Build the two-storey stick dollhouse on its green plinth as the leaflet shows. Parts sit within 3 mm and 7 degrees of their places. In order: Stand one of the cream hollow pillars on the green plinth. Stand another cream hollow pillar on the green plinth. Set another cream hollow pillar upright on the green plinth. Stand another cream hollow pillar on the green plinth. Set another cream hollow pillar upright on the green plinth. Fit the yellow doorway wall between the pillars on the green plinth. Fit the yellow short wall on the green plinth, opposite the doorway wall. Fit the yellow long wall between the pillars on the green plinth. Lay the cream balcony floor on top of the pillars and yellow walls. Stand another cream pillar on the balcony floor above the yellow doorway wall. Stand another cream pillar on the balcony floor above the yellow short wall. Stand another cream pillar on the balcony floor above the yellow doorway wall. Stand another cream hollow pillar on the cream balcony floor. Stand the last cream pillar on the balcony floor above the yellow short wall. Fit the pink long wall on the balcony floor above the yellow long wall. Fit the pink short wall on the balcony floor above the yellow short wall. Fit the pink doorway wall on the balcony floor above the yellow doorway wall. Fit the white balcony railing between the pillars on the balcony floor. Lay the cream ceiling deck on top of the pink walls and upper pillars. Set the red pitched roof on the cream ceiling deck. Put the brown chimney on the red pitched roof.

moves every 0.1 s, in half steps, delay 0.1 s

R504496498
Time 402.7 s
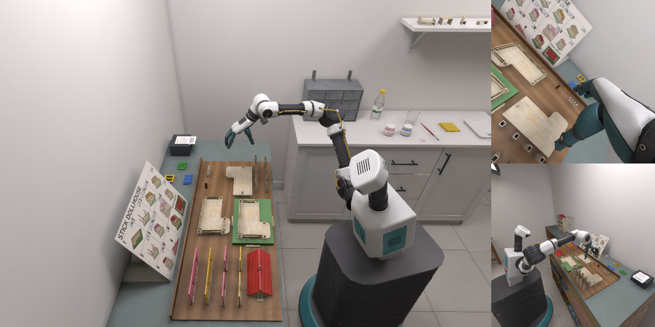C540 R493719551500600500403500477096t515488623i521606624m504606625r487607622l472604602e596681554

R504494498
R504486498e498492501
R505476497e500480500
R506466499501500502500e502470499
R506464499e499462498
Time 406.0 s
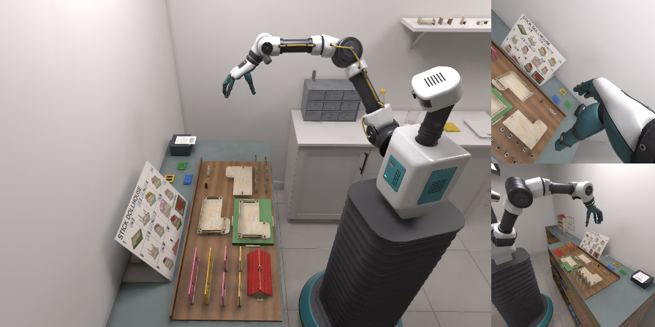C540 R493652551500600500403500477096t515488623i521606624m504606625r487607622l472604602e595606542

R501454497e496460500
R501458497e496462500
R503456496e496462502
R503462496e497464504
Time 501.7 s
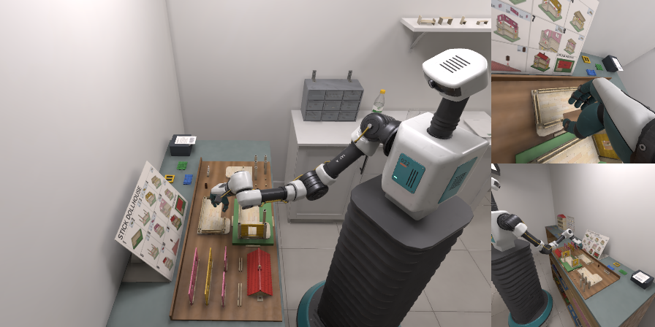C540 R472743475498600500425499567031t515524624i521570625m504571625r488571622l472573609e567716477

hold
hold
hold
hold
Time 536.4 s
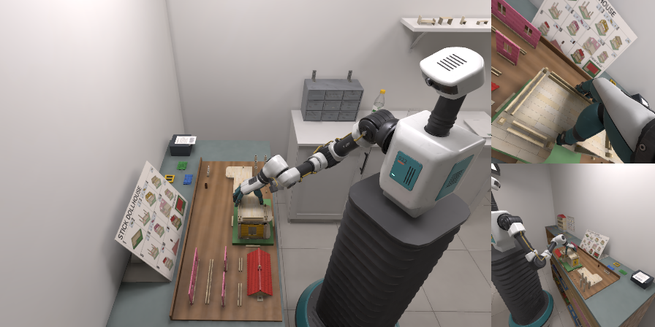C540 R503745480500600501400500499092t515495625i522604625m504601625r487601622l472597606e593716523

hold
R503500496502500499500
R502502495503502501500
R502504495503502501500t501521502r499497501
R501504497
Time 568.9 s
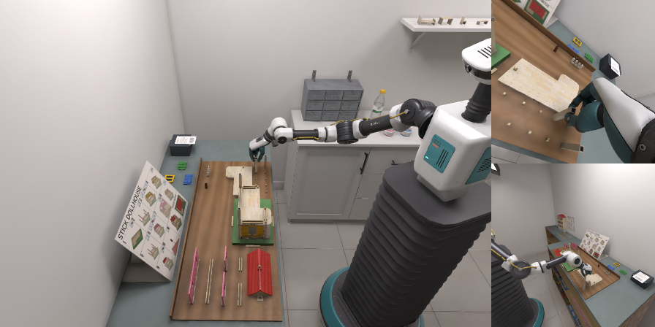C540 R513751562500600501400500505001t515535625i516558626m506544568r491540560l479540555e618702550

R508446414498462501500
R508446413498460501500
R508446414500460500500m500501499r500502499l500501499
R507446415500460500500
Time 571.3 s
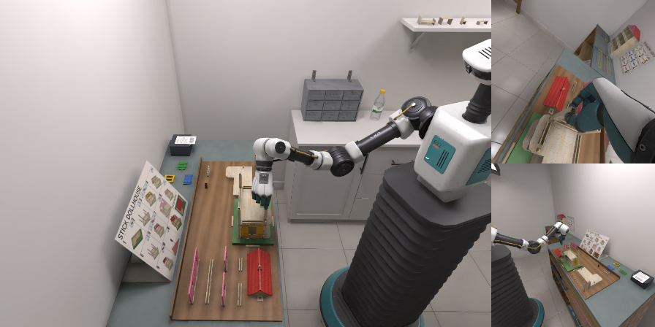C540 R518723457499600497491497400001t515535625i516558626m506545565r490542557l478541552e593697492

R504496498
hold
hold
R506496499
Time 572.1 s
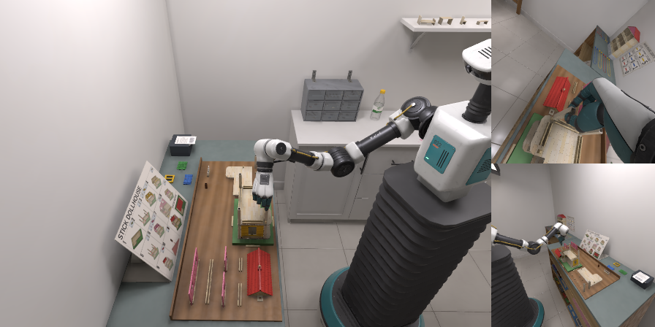C540 R519724457499600496491496400001t515535625i516558626m506545565r490542557l478541552e594698492

R504510498
R504510498501498502500
R502508499
R502508499
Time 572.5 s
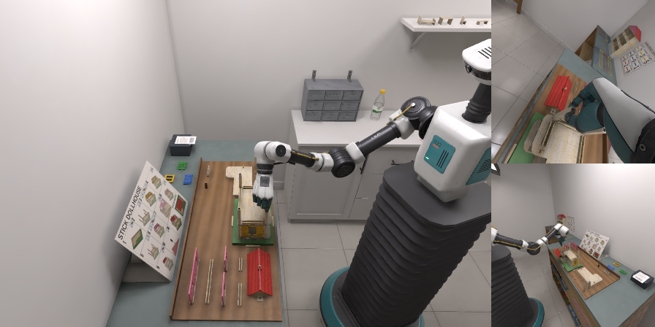C540 R519727457499600497492496400001t515535625i516558626m506545565r490542557l478541552e594699492

R502508499
R504508498
R504508498
hold
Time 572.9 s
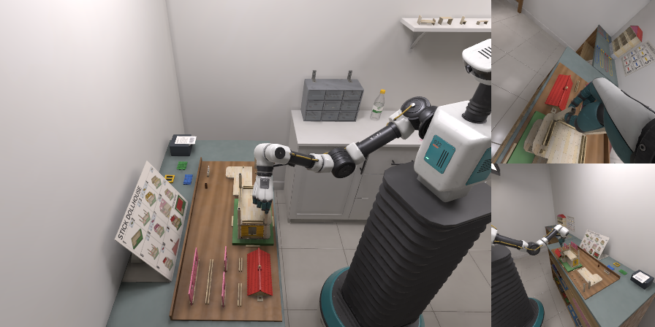C540 R519730457498600497492496400001t515535625i516558626m506545565r490542557l478541552e595700492

hold
hold
Rt500505499i501495498
Rt500501500i500499500
R502494499t500498500i500502500
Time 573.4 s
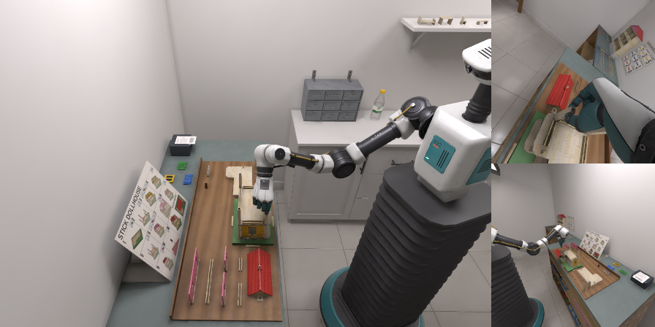C540 R519730457498600497492497400002t515535625i516558626m506545565r490542557l478541552e595700492

R502492499t500496500i499504500
Rt500493499i499508499m500500501r500499501l500499501
Rt500491499i499510499m500500502r500500503l500498504
R504496498t500494500i500507500m500497505r500500504l500500503
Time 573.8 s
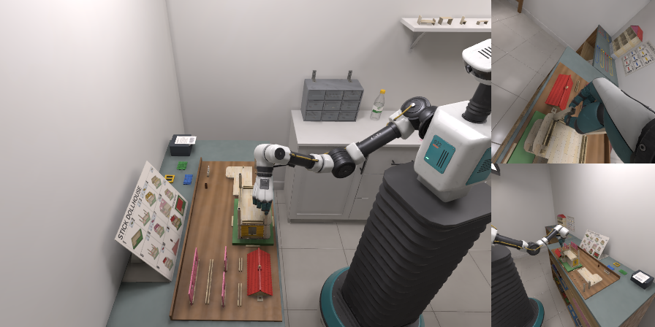C540 R519730457498600497492497400008t515531625i515562626m507545565r490542558l478541552e595700492

Ri500503500m500498505r500499503l500500503
R504494498m500500503r500499502l500500503
R504480498t500501500i500499500m500500502r500500502l500500502
R504462503500502500500m500500502r500500502l500500502
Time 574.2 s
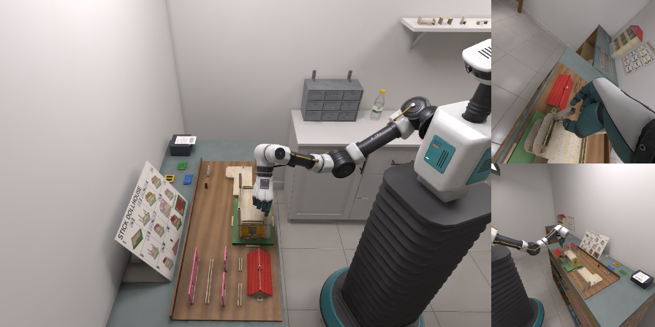C540 R519729457499600497492497400016t515525625i515569625m507543570r490541562l478540557e595700492

R504450518500508500500m500500502r500500502l501500501
R505450539502514499500m500500502r500500502
R507458572502524499500m500501502r500500502l501499501
R508468598500532500500r500499501
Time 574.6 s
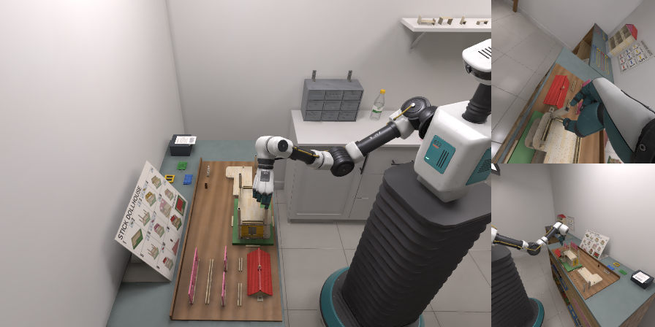C540 R519721461498600497487497401015t515525624i515569626m507543573r490541564l478540558e594700495

R510476610500536500500r500499501
R511480612502538499500
R512486609502540499500
R512494605500540500500
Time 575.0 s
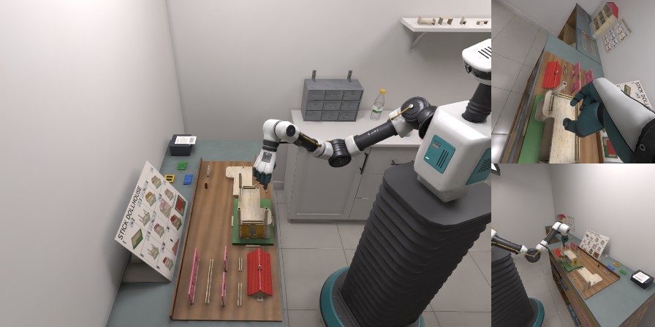C540 R521716486498600498459498409015t515525624i515568626m507543574r490540566l479539559e601704521

R512504600500538500500
R511516599501538497500
R512526596501538497500
R512534592500538500500
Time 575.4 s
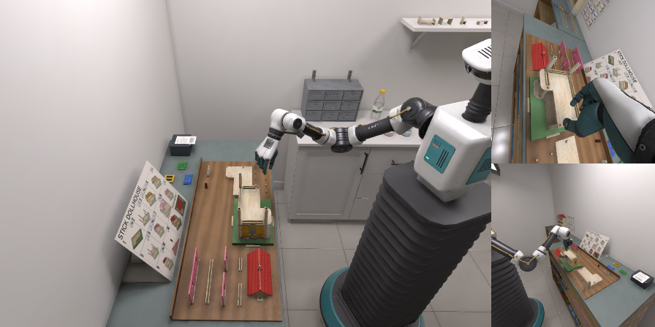C540 R523718505498600499438498422015t515525624i515568626m507543574r490540566l479539559e608702538

R511540594500540500500
R509544595500540500500
R507544596502538499500
R506542597503538501500
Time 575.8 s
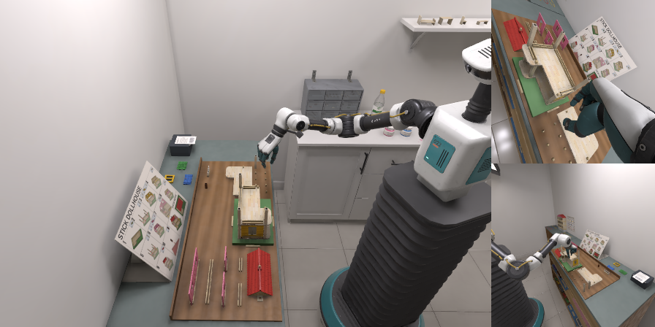C540 R525728528499600499416499445015t515525624i515568626m507543574r490540566l479539559e623694560

R504540598501540502500
R503540600500540500500
R503538600502538499500
R503536600502538499500
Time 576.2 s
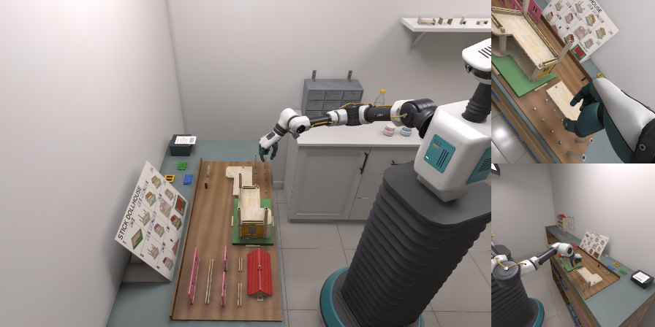C540 R526736546499600500405499467015t515525624i515568626m507543574r490540566l479539559e628688568

R503536600500540500500
R502536598500538500500
R502534585502532499500
R502528565502526499500
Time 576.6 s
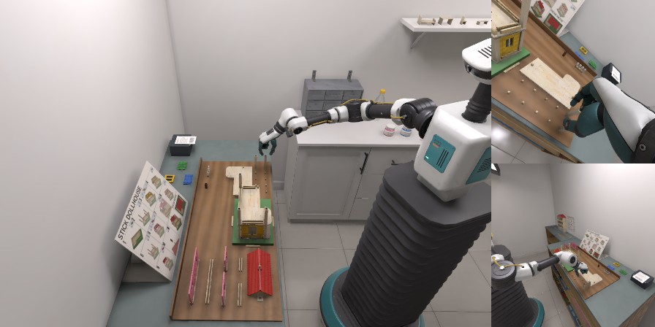C540 R526744568500600500400500495015t515525624i515568626m507543574r490540566l479539559e631685570

R501522539502516499500
R501516517500508500500
R502508504
hold
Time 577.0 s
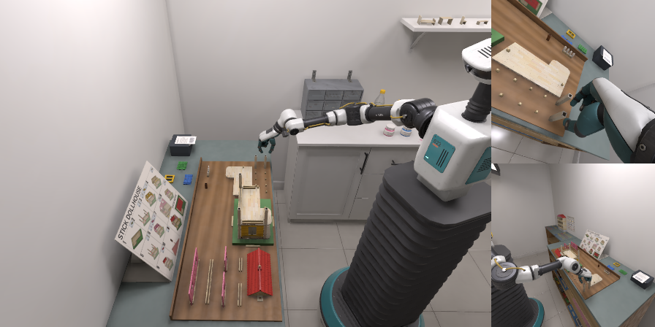C540 R526750578500600500400500508015t515525624i515568626m507543574r490540566l479539559e630689568

hold
hold
R501520497503500501500t500505500i500494500
R501544497
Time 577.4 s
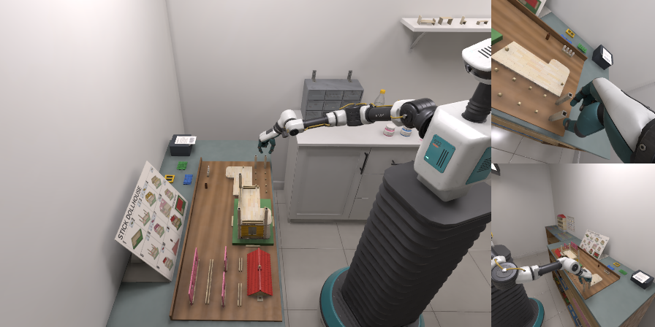C540 R526750578500600500400500508015t515526624i515568626m507543574r490540566l479539559e630689567

R503546496t500505500i500494500
R501530497t500504500i500494500
R501512497t500504500i501494500
R501502497t500505500i501494500
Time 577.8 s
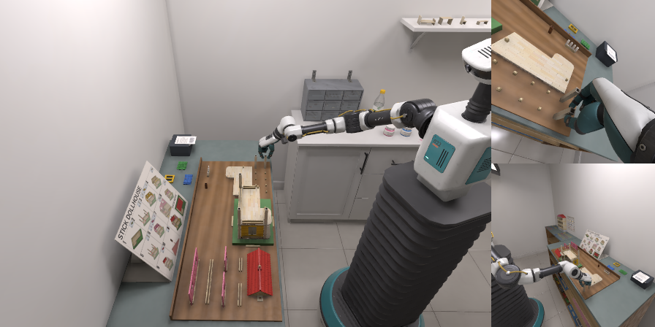C540 R526759578500600501400500508004t515533625i516559626m507543574r490540566l479539559e629696562

Rt500505500i501494500
Rt500503499i500495499
Rt501507497i501492496m500500497r500500497l500500498
hold
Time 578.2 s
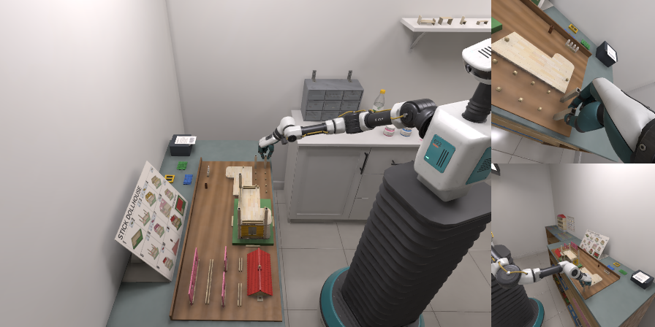C540 R526759578500600501400499508002t515533625i516557626m507543574r490540566l479539559e629696562

R503494496t501511497i501491497m500500497r500500497l501500497
R503480496t501510498m500500497r500500497
R502464495m500500497r500500497l501500498
R500454476i502490497m500500497r500500497l500500498
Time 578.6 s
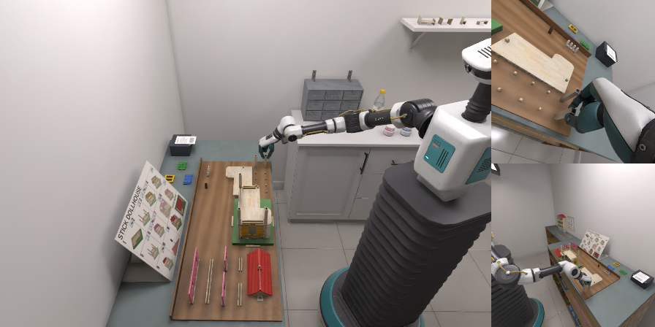C540 R526757578500600501400500508001t515534624i516557626m507544569r490540561l479539556e629696563

R498452453
R496452425m500500497r500501498l500501498
R494452403
R493454391
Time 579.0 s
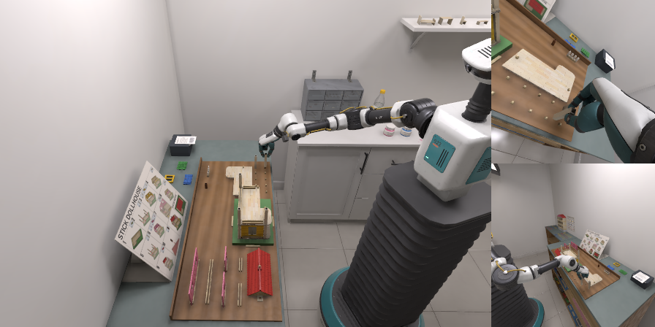C540 R525748566500600501400499508001t515534625i516557626m507544566r491541559l479540554e631693565

R491454392501500502500m500501499r499501499l500501499
R491452392
R493452395
R492448398500498500500
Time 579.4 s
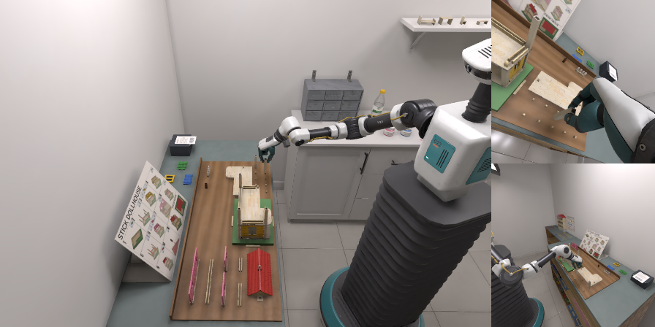C540 R523739544499600502400498508001t515534625i517557626m507545565r490541558l479541552e628701557

R491448396499496503500
R493454395
R496464393
R498472393
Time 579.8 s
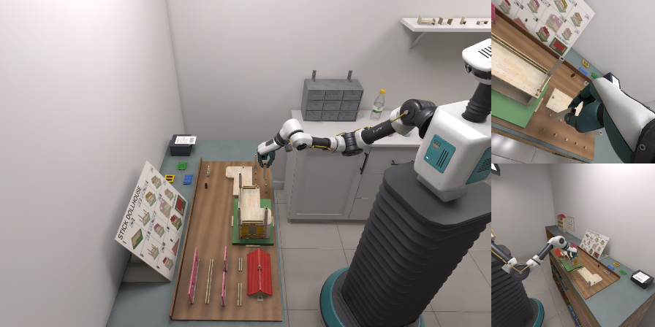C540 R521729523497600501400497507001t515534625i517557626m507545565r490541558l478541552e621711539

R499478394
R499482394501500502500
R500482392
R500482392
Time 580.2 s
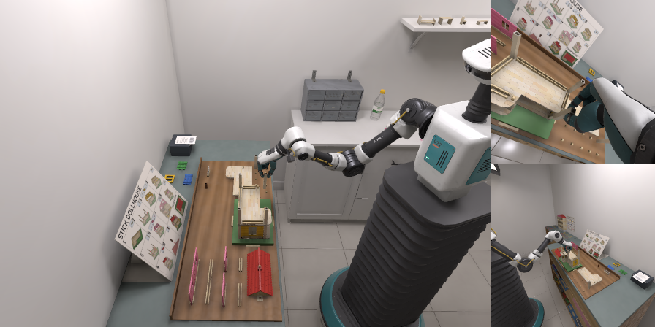C540 R520725501497600501400496507001t515534625i517557626m507545565r490541558l478541552e615717513

R500482392
R501486407
R502492424501500502500
R502500453
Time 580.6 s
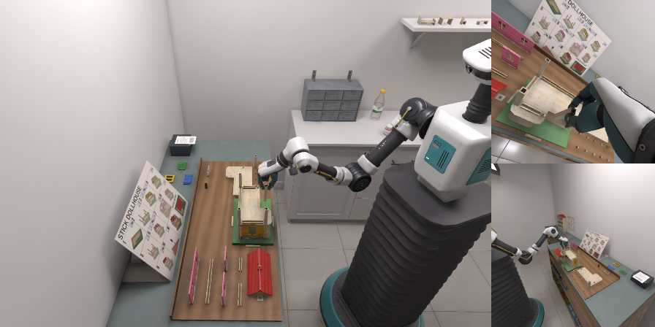C540 R519723478496600502400496507001t515534625i517557626m507545565r490541558l478541552e613716486

R502508475
R503506492
hold
hold
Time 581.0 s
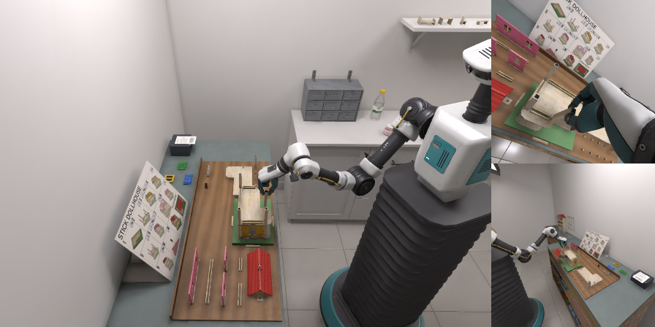C540 R519724475496600502400496507001t515534625i517557626m507545565r490541558l478541552e614716483

Rt502509497r500501499
hold
R502496499501502497500
R500496500500502496500
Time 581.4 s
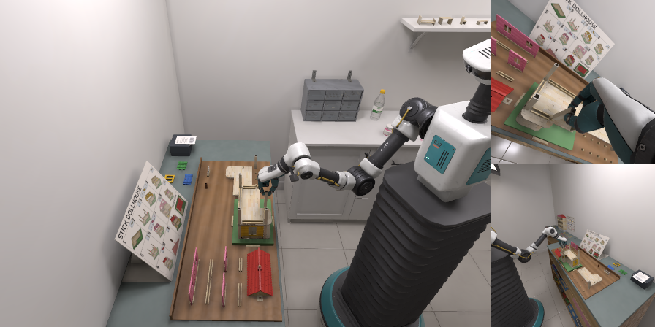C540 R519724475496600502400496507001t516534624i517557626m507545565r490542557l478541552e614716483

R500498500
R502504499499500498500
R504508498
R504508498
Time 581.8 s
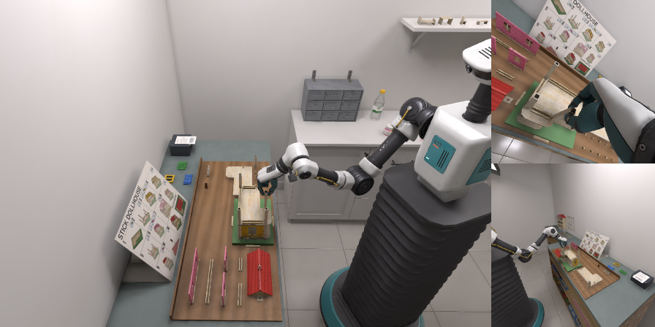C540 R519725475499600502400498508001t516534624i517557626m507545565r490542557l478541552e613715483

R502508499
R502508499
R502510499
R504510498
